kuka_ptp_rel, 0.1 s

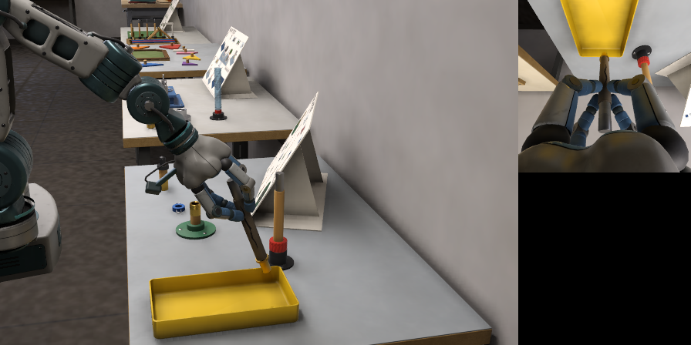R joints 84 -75 -5 136 0 11 -45, 480 -238 210, 60 -11 -80, 68 59 43, 18, tips 0 -18 157, 19 0 156, 0 18 157, -18 0 157. Torso joints 546. Base. Camera 107 -1155 642, 38 86 -35, 91 -40 1

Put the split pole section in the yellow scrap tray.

PTP_REL {A1 0.29, A2 0.28, A3 0.08, A4 -0.03, A5 -0.37, A6 -0.07, A7 -0.37}
GRIP(2.9)
